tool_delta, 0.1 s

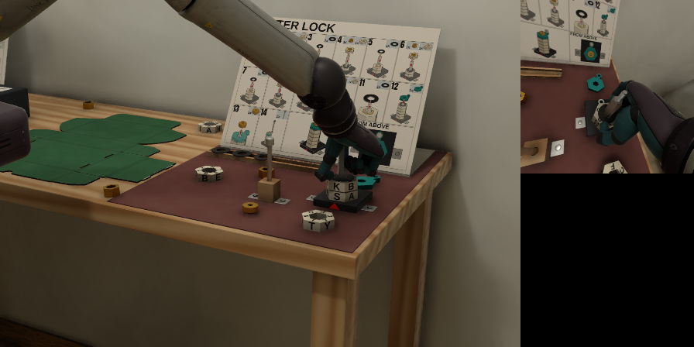R 144 418 1211, -17 95 26, 84 0 54, 27, tips 16 18 107, 16 76 108, 6 44 74, -10 40 66, -22 39 59. Base. Camera 465, 0 32 95, 100 -1 0

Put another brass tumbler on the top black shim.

R507500478500500500501t500499500i500500500m500500500r500500500l501500499 B500500500
